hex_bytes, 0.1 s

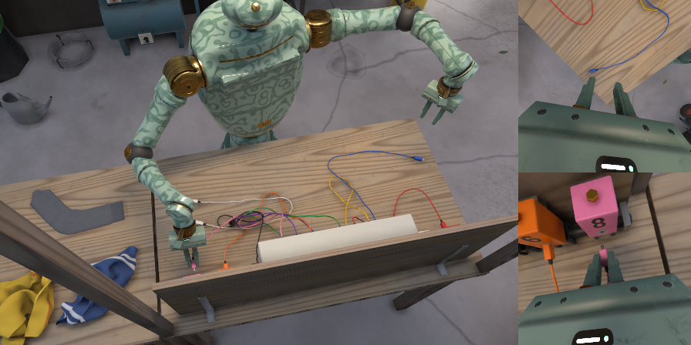R -229 1234 361, 9 83 -56, -98 -2 -19, 13. L 568 1048 804, -10 99 -12, -74 1 67, 34. Base. Camera 1320, -1 87 49, 100 1 0

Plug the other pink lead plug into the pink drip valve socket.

84380F82E800800800FFF800800800800800800B18800800800
